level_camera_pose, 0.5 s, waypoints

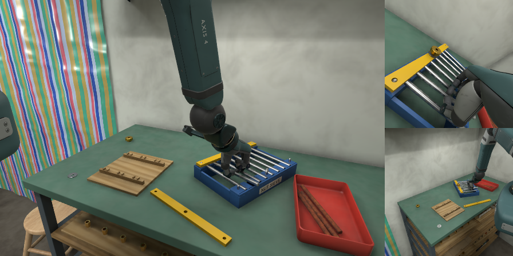R 121 355 561, 3 100 4, 80 -5 60, 0, tips 18 35 106, 19 55 108, 7 44 68. Base. Camera 393, 0 36 93, 100 0 0
R530589390503600504580495560000t500500500i500500500m500500500 B500500500

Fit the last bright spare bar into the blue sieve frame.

R528589393503600504578495562000t502510495i502490494m500501496
